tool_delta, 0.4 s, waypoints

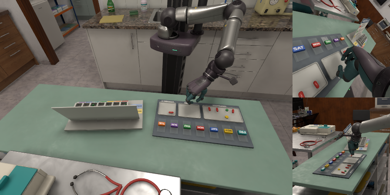R 214 549 521, -4 100 -2, -93 -4 -38, 8, tips 18 30 107, 18 64 108, 7 44 74, -9 40 66, -22 39 59. Base. Camera 1414, -3 69 72, 100 4 0

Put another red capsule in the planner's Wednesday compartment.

R529427505499500504501t500500500i500500500m500500500r500500500l500500499 B500500500
